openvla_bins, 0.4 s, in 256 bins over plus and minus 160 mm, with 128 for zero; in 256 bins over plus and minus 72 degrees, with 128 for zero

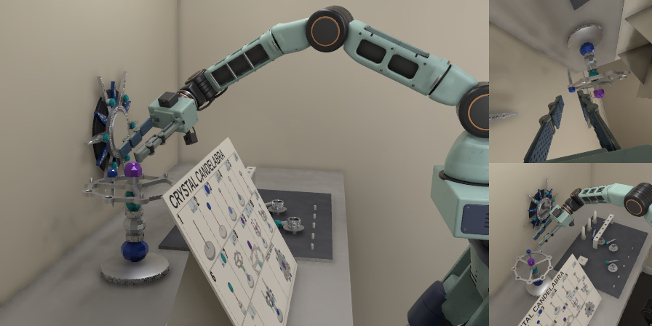R -236 -27 1170, -47 58 -67, 87 18 -45, 36. Base. Camera 1268, 2 -97 -23

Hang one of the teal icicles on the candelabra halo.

160 121 195 151 136 127 66 128 128 128
